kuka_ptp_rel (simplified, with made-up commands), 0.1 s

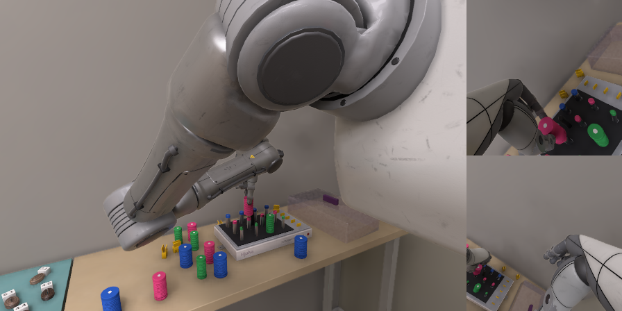R joints 91 72 -46 122 -95 99 -111, 485 -180 530, 0 0 -100, 100 0 0, 104, tips 9 -10 133, 25 112 135, 7 113 135, -11 113 131. L joints 42 26 -60 112 18 -85 60, 590 -3 152, 0 0 -100, -95 30 0, 14, tips 15 -30 134, 17 -72 135, 7 -48 68, -11 -47 60. Torso joints 827. Base. Camera -109 379 466, 88 -42 -21, -43 -90 -2

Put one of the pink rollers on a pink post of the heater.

L: PTP_REL {A1 -0.06, A2 -0.05, A3 -0.06, A4 -0.14, A5 -0.09, A6 0.13, A7 -0.01}
L: GRIP(0.0)
